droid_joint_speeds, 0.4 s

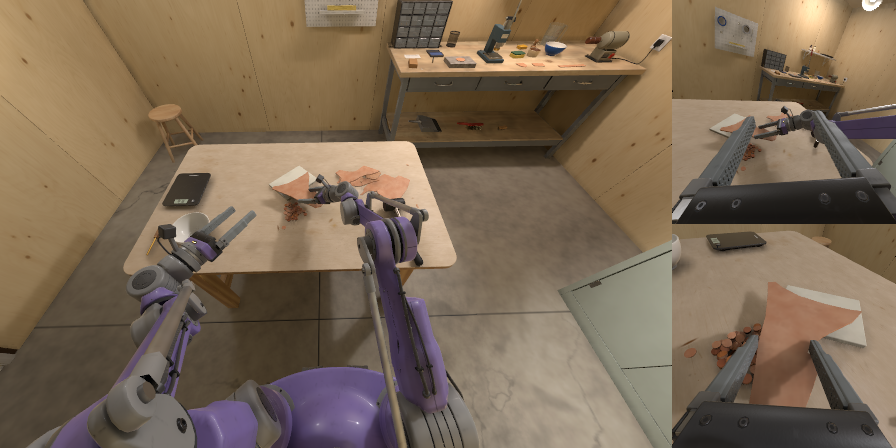R joints -10 61 124 52 52 111, 732 111 65, 46 72 -52, 84 -54 -1, 70. L joints 40 -6 134 90 71 107, 411 240 344, 85 -52 -7, -47 -82 34, 80. Torso joints 322. Camera 30 -2 813, 58 -2 -81, -3 -100 0

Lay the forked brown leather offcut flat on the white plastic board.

[-0.21, 0.51, -0.45, -0.43, -0.49, 0.65, 0.25, 0.00, 0.00, 0.00, 0.00, 0.00, 0.00, 0.00, 0.000]
